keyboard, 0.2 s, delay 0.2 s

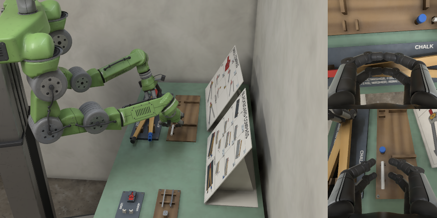R 2 984 1562, 8 75 66, 99 0 -12, 26, tips 18 -21 146, 18 21 146, -18 21 147, -18 -21 147. L -71 990 1752, 30 95 -7, -21 0 -98, 0, tips 18 8 130, 18 -5 130, -18 -6 129, -18 7 129. Base. Camera 1035, -2 51 86, 100 4 0

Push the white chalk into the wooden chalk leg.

R> f10 x7 thumb 0 0 1 index 0 2 1 middle 0 2 1 ring 0 -2 2
